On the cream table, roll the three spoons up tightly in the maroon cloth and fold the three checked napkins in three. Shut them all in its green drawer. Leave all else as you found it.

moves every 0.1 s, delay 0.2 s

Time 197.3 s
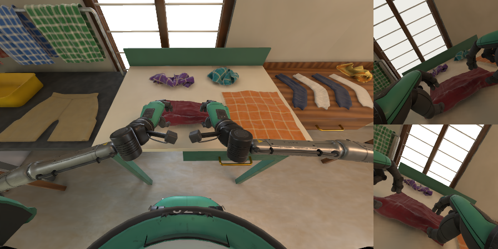C554 R514593328478586547503453588039t515519624i523574626m506574626r490540566l479539560e608553269 L478592328526586545497547412039t515480624i524426626m507426625r490460566l478461560e384566255 E500548

R500500500499500500500 L499500500499500500500
R500500502495500500500 L498500502495500500500
R501500505491500500500t500501500 L496500505491500501500i500501500m500501500
R501500507488500499500 L494501507487500502500
R501500507486500499500i500499500m500499500 L493501508485500502500t500499500i500502500m500502500
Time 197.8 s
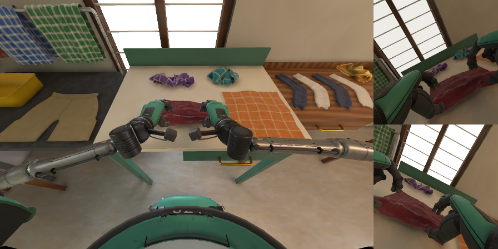C554 R514593328478588543503457590039t515519624i523574626m506574626r490540566l479539560e608552269 L478592328526588541496543410039t515480624i524426626m507426625r490460566l478461560e384566256 E500548

R501500507485500499500 L493501509484500502500i500501500
R501500508484501499500t500502500m500498499 L492500509483500502500t500498500i500501500
R501500508483501498500t500506499i500497499m500496499r500500499l500500499 L492501509482500503500
R501501508482500498500t500501500i500499500m500499500r501500500l501500500e493488513 L492501510482500503500i500501500m500501500
R501501509482500499500t500504500i500497500m500498500r500500499l500500499 L492502509482500503500
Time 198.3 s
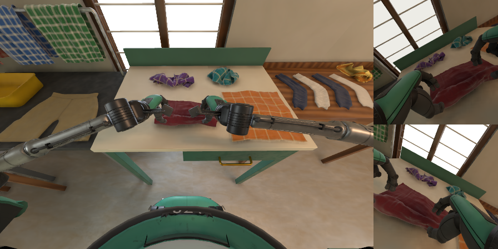C554 R515594330479595522503478598037t515521624i523573625m506573626r490540566l479539560e607549273 L474593331523596519496520402036t515479624i524427625m507428625r490460566l478461560e385562262 E500548

R501501508483500499500t500499500i500501500m500501500r500500501l500500501 L492501509483500502500t500498500i500501500
R501501507485500499500i500499500m499500500 L493502508484500502500t500494499i499503499m500503499r500500498l501500499e508494516
R501501506486500499500m500500501 L494501507485500502500t500499500i500501500m500501500r500500499l501500500
R501500506488501500500m500499500 L495501506487500502500r500500501
R500500504491501500500 L496500505491500501500r500500501
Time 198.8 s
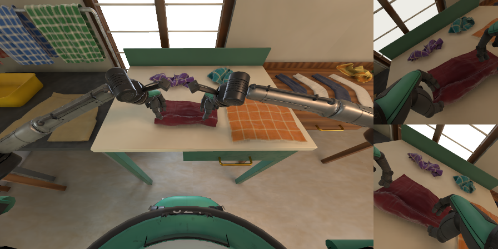C554 R515595334481598491503510599033t515523624i523571625m506571625r490540566l479539560e603544279 L470595335518597486495487401030t515475624i523430625m507430625r490460565l479461559e389559270 E500548

L498501502495500501500
L499500500
hold
hold
R502505499502499500500 L499504498503499500500
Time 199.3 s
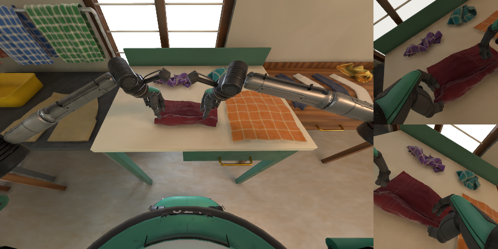C554 R515595335481596480504521598032t515523624i523570625m506570625r490540567l479539560e600544281 L469595336516595475496475403032t515477624i524429625m507429625r490460566l479461560e392558274 E500548

R503509498504499499500 L498509496506499499500
R503512496505499499500 L497512494508500499500
R503510495506499500500 L497512493508500500500
R503511496506499500500 L497512494508499500500
R503510496506499500500 L498510494507500499500
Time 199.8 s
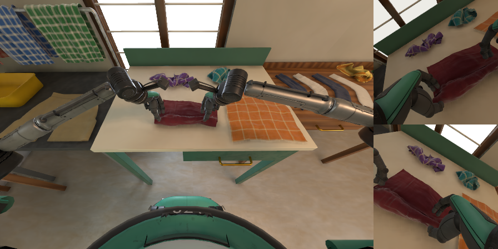C554 R516598334482597485503515599032t515523624i523570625m506570625r490540567l479539560e601545280 L468598335517597483496484401032t515477624i524429625m507429625r490460566l479461560e389559271 E500548

R502507498 L499506496505500499500
L499502498502500500500
hold
hold
Rt500501500i500498500m500498500 Lt500497500i500503500m500503500
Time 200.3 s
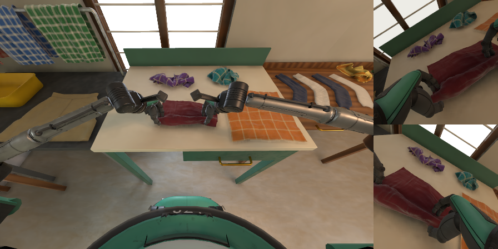C554 R517602333483598492502509600032t515523624i523570625m506570625r490540567l479539560e603547277 L467602333518598491496492400032t515477624i524429625m507429625r490460566l479461560e386560266 E500548

Rt500504500i500495500m500495500 L500500500t500495500i500505500m500505500
Lt500495500i500505500m500505500
Ri500495500m500495500 Lt500495500i500505500m500505500
Rt500503500i500495500m500495500 Lt500496500i500505500m500505500
Ri500495500m500495500 Lt500496500i500506500m500505500
Rt499503500i500495500m500495500 Lt499496500i500506500m500505500
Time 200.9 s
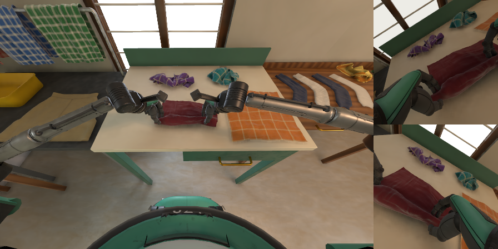C554 R517602333483598492502509600023t516526624i523565625m506565625r490540567l479539560e603547277 L467602333517598491496492400021t515471624i524435626m507435625r490460566l479461560e386560266 E500548

Rt499503500i500495500m500495500 Lt499496500i500506500m500505500
Rt500504500i500495500m500495500 Lt500496500i500506500m500505500
Rt500504500i500495500m500495500 Lt500495500i500506500m500505500
Rt500504500i500495500m500495500 Lt500495500i500506500m500505500
Rt500504500i500494500m500495500 Lt500495500i500507499m500506500
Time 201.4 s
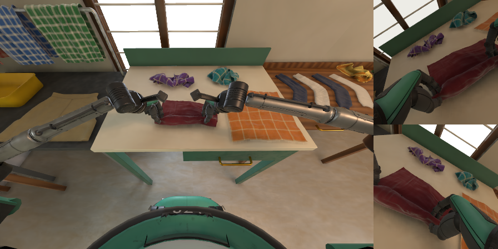C554 R517602333483598492502509600011t515531624i524557626m506557625r490540567l479539560e603547277 L467602333517598491496492400007t515465624i524444626m507443625r490460566l479461560e386560266 E500548

Rt500504501i500494500m500495500 Lt500495500i499507499m500506500
Rt500504501i500494499m500495500 Lt500493499m500507499
Rt500505500m500495500 Lt500493499i499503499
Rt500507499 Lt501490497i498504499m499505497r500500499l500500499
Rt500509499 Lt502483494i497507497m498508495r500500497l500500498
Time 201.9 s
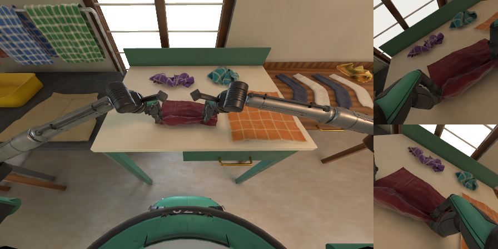C554 R517602333483598492502509600000t515536625i524549625m506550626r490540567l479539560e603547277 L467602333517598491496492400000t515462626i524451625m507449627r490460566l479461560e386560266 E500548

Rt500507498i499498499m500496498r500500499l500500499 Lt502477491i497510496m498511494l501500497
Rt501514496i498494498m499493496r500500498l500500498 Li497510496r500500497
Rt501520492i497491496m498489494r500500497l501500497 Lt503478492r500500497l501500497
Rt502522492i497490496m498489494r500500497 Lr500500497
Rr500500497l501501497 Lr500500497l500500498
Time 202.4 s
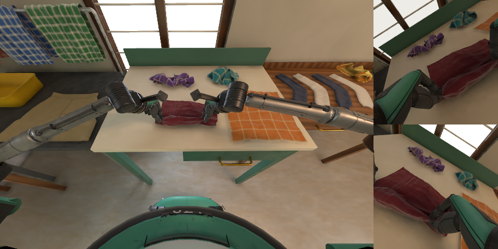C554 R517602333483598492502509600000t515537626i524549625m507549627r490540566l478539559e603547277 L467602333517598491496492400000t514461625i525451625m507449626r490460563l479461557e386560266 E500548

Ri496491496r500500497 Lr500500497l500500498
Rr500500497l501500498 Ll500500498
Rr500500497l500500498 Lr500499497l500499498
Rl500500498
Rr500501497l500500498 Ll500499499
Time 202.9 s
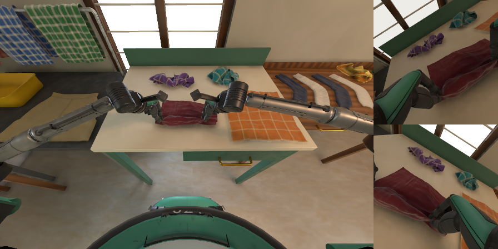C554 R517602333483598492502509600000t516540625i525548625m503547626r490540561l479540555e603547277 L467602333517598491496492400000t514461625i524451625m507449627r490460559l479461553e386560266 E500548

Rl500501498 Lr499499499l500499499
hold
R500499500501500500500r500501499l500501499 L500499500501500500500r500499499l500499499
R500498501505500500500l500501499 L500499501505500500500r500498499l500499499
R500498501510500500500r499501499 L500498502510500500500
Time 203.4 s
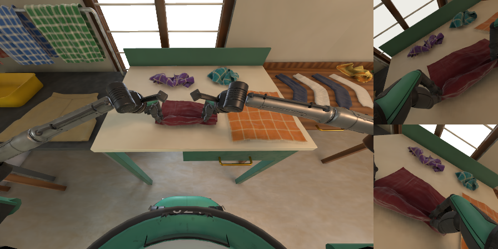C554 R517602333483598492502509600000t516540625i525549625m503547626r490541557l479541552e603547277 L467602333517598491497492400000t514461625i524451625m507449627r490459557l478459551e386560266 E500548

R500497501513500499500r499501499 L500497502513500500500
R500495501514500499500e503501496 L500495502514500500500
R500494501514500500500r500502499e504500495 L500494501514501499500
R500492500514500500500 L500492500514501499500
R499489497514500500500 L500489498514500500500
